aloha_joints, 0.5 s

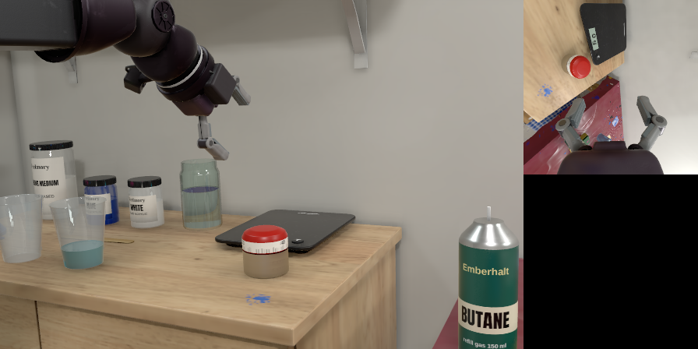R joints -38 165 169 0 -40 90, 810 593 202, 61 47 -64, 50 40 77, 70. Torso joints 677. Camera 619 -129 264, 29 94 -16, 95 -30 -5
[-0.663, 0.165, 0.169, -0.003, -0.696, 1.565, 1.00, 0.677]

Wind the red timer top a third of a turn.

[-0.664, 0.164, 0.168, -0.004, -0.683, 1.566, 1.00, 0.619]
